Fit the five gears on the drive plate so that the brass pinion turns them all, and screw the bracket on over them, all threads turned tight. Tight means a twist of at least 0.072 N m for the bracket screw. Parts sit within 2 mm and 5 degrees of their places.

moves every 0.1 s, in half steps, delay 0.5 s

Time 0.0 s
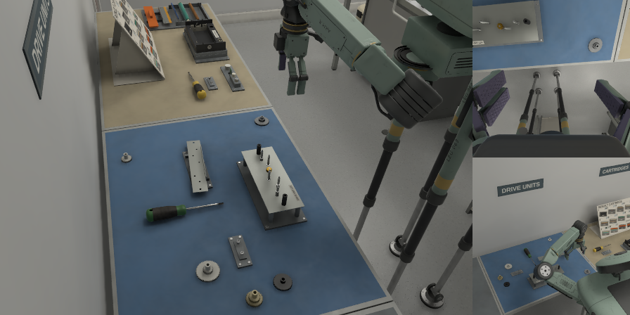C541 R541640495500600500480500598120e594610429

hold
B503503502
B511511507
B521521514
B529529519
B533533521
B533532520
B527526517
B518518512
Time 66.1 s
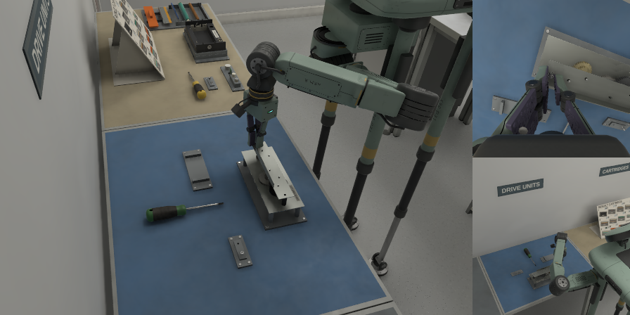C541 R521675474500600500549500413008e607629450

R506502506500618500500e506494504
R506502506500616500500e504506500
R508502504500618500500e506498504
R508502502500616498500e506504500
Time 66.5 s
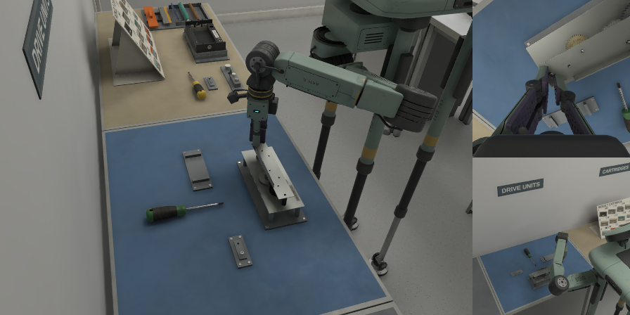C541 R521675476500600499468499405008e606629450

R508502500500616498500e508500502
R506502500500616498500e512496503
R506502498502618500500e510498504
R506502496500616500500e510498504
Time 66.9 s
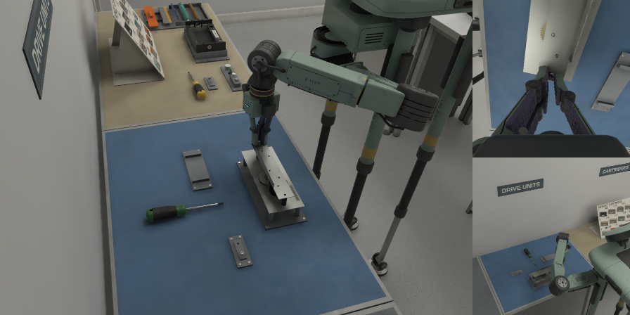C541 R522675477500600500408499461008e607630450

R504502496500616500500e504514498
R504502494500616498500
R502502494500610498500
R500502496500570500500e492532492
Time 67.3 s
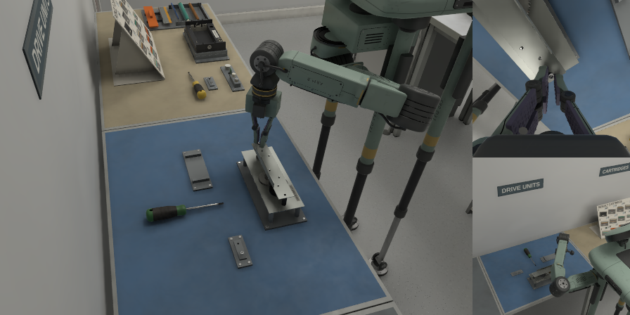C541 R524675477500600499409500541008e609629451

R500502500
R500502502500504500500
hold
R500502502500500500510
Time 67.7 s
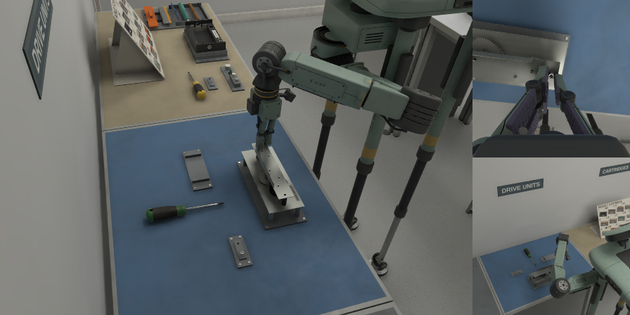C541 R525675476500600500470500595008e609633450

R500502502500500500505
hold
hold
R500504498502492498500
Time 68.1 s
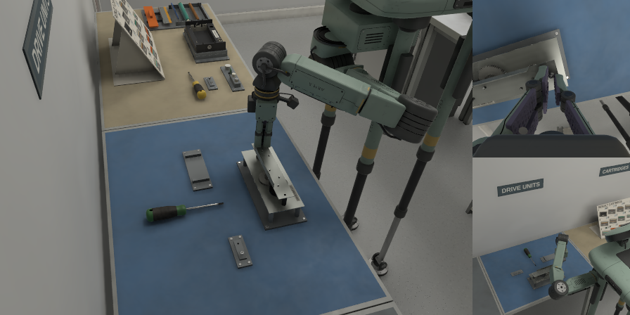C541 R525675475500600500500500600008e608636449

R500502502502452500500
R498502506500410500500
R498502506500388500500e511440519
R496500506500382500500
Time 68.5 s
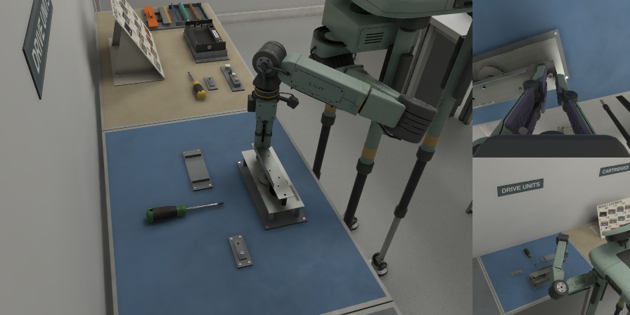C541 R525675476500600500501500600013e608636449

R496500506500382500500
R494500506500384500500
R492500504500382500500e499460514
R492500500500382500500e496476508
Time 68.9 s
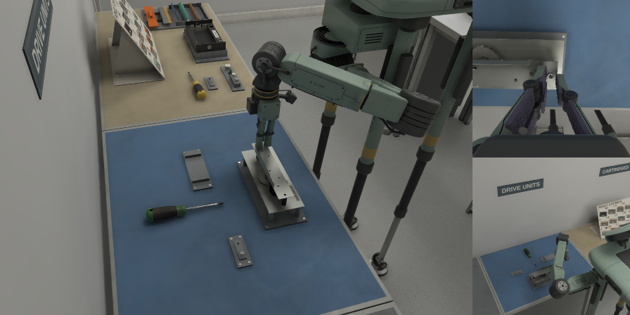C541 R524675476500600500461500592013e609633450

R492500498502382502500e496498500
R492500498500382502500e494508494
R494500498500384500500e494504496
R494500496500382500500e492506496
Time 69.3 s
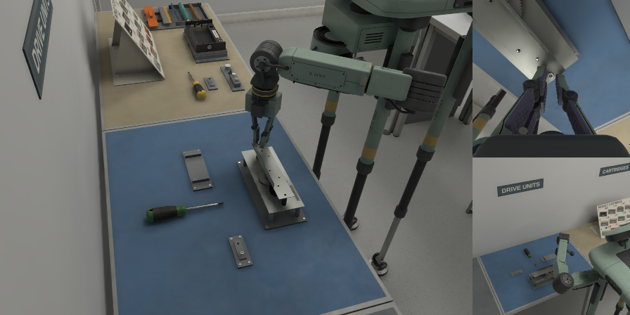C541 R523675477500600499405500532013e611620454

R494500494500382500500e496500498
R496500492500382500500e498502498
R498500492500384500500e502492504
R500500492500382500500e504496502
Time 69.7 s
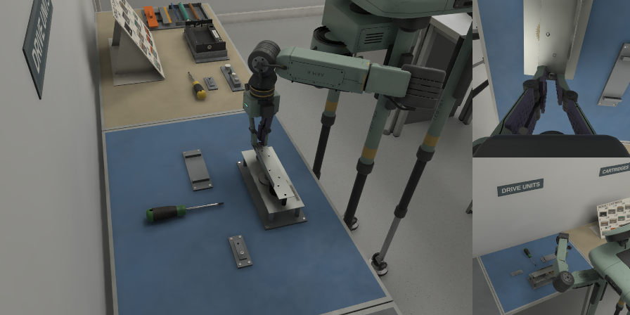C541 R522675477500600500413500451013e610618455

R502500492500384500500e504502500
R502500492500384500500e506500502
R504500494500384500500e506506500
R506500494500382500500e508494506
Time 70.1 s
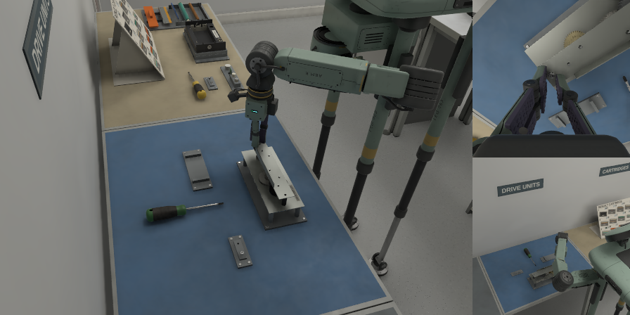C541 R521675476500600500488500401013e609618454

R506500496500384500500e508498504
R506500498500382500500e508496506
R506500500500382500500e508504502
R508500500500392500500e506502502
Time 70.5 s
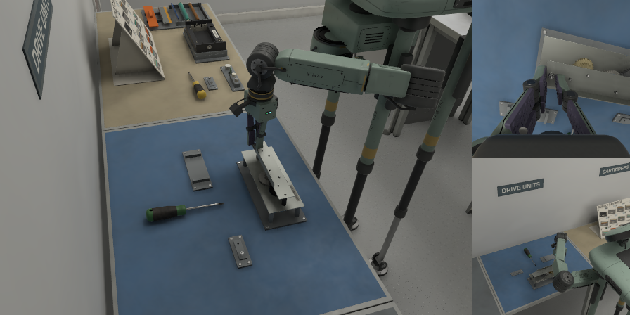C541 R521675474500600500557500418013e609618455

R504500502500432500500e504502500
R502500500500472500500
R500500500
hold
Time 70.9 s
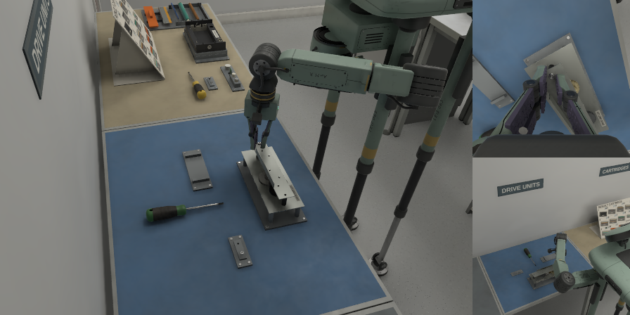C541 R523675474500600500599500488013e611617456

R500500500500500500487
hold
hold
hold
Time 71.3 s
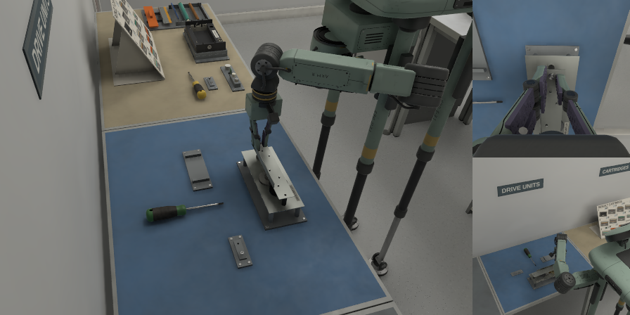C541 R523675474500600500596500529013e612618456

R500500500500508500500
R498500500500548500500
R494502500500590500500
R494502502500610500500
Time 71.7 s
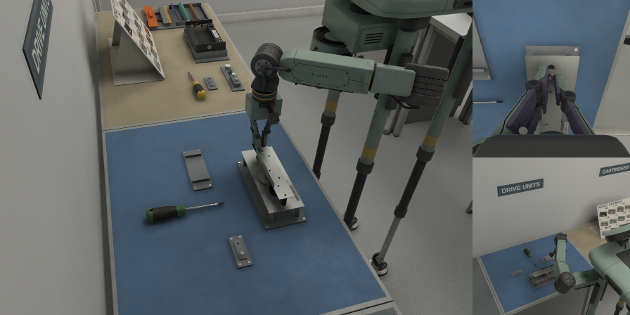C541 R523675474500600500596500529009e612618456

R494502502500614500500
R494502504500618500500e483536483
R494502504500618500500e487520489
R496502506500616500500e494504496
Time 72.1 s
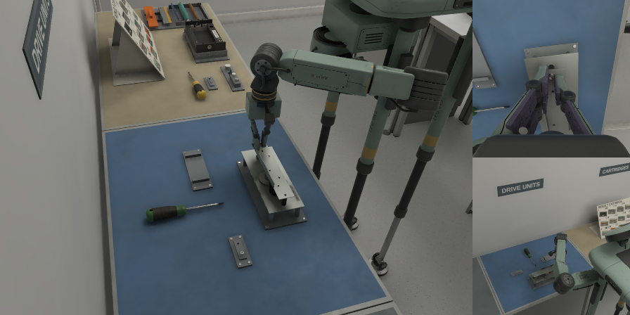C541 R523675474500600500600500507008e612619455

R496502508500618500500e492502498
R498502508500618500500e498498500
R498502508502618500500e498504498
R500502508502616500500e500506498
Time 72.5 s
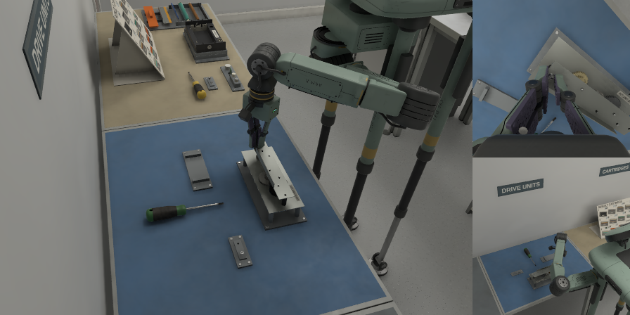C541 R522675474500600500574500432008e608628451

R502502508502616500500e500508498
R502502508502618500500e506494502
R504502506502616500500e504504500
R504502506500616500500e506502500
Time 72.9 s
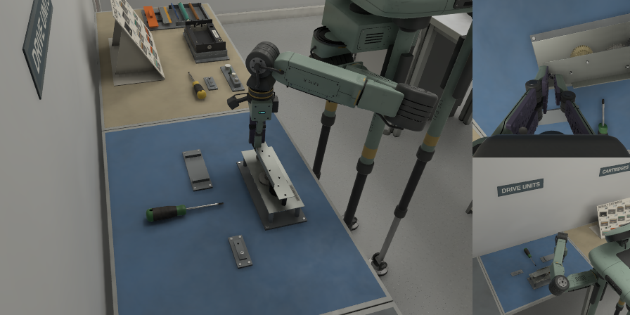C541 R521676475500600499498499400008e606629450

R506502504500618500500e506506500
R506502504502618500500e508496504
R506502502502616500500e506510500
R506502500502616500500e504506502
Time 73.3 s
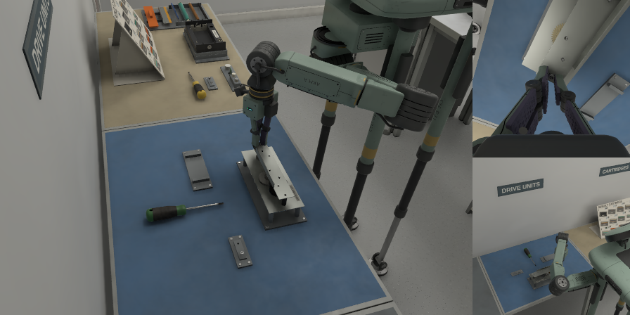C541 R522676476500600500425500433008e607629450

R506502500500616500500e508498504
R506502498500618500500e508498504
R504502496500616500500e508496504
R504502496500616498500e502510498
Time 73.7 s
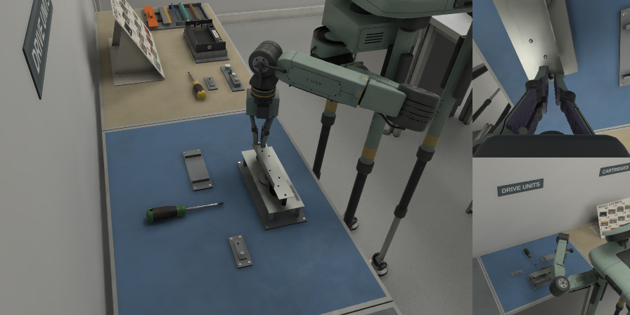C541 R523676477500600500401500511008e608629450

R502502496500610500500
R502502498500572500500
R500502500502530500500
hold
